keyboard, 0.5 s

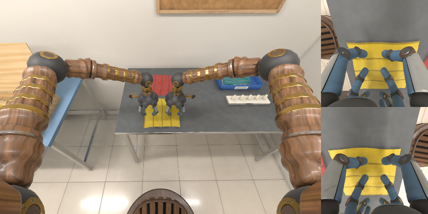R 97 793 584, 0 100 0, -71 0 -70, 59, tips 0 -40 179, 39 0 178, 0 39 179, -39 0 179. L -79 793 584, 0 100 0, -71 0 71, 60, tips 0 40 179, 39 0 179, 0 -40 179, -40 0 179. Base. Head 0 52. Camera 1694, 0 79 61, 100 0 0

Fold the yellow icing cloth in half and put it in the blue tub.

R> f40 L> f40
